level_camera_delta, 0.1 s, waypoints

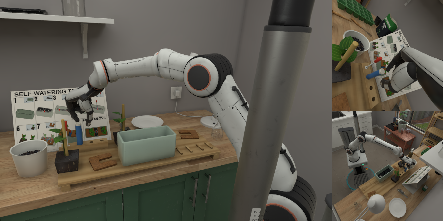R -349 403 900, -2 97 24, -92 -12 37, 22, tips 22 36 176, 22 96 178, 9 62 105, -15 57 94, -30 55 84. Base. Camera 579, 2 35 94, 100 -5 0

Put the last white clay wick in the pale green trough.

R495501487499499500501t500500500i500501500m500500500r501500499l500500499 B500500500
